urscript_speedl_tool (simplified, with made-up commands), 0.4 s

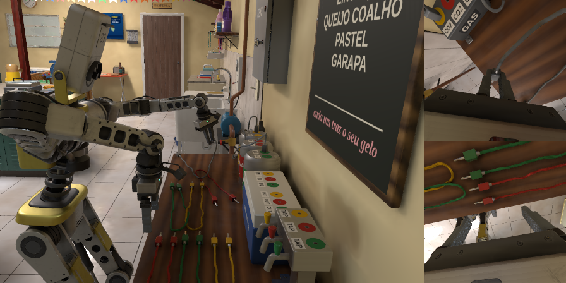R -156 451 795, 0 100 0, 1 0 -100, 110. L 2 454 1554, 25 96 12, -76 27 -59, 17. Base. Camera 553, 1 28 96, 100 -2 0

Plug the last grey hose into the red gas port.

right: speedl(in_tool([0.000, 0.000, 0.000, 0.00, 0.00, 0.00]), a=5)
right: rq_move(0)
left: speedl(in_tool([0.071, -0.084, -0.008, 0.13, 0.40, -0.54]), a=5)
left: rq_move(255)
set_base([0.000, 0.000, 0.000])
